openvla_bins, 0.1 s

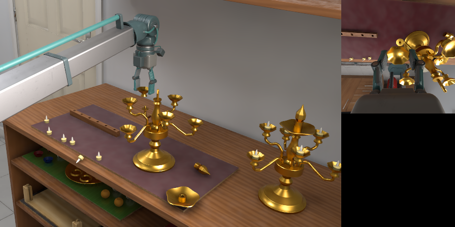R -96 -90 1378, -5 92 38, 84 25 -48, 51. Base. Camera 721, 7 -91 -41

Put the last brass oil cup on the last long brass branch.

128 128 128 128 128 128 109 128 128 128
